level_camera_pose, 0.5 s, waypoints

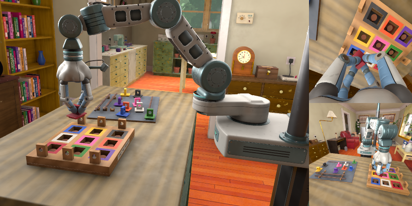R -251 278 822, 0 100 0, -45 0 -89, 0, tips 0 -10 156, 20 0 157, 0 9 157, -20 0 157. Base. Camera 396, 1 29 96, 100 -4 0
R437569455500600500455500411000t500500500i500500500m500500500r500500500 B500500500

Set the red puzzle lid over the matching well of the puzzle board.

R428572426500600500481500402000t500510494i483500492m500483490r517500492
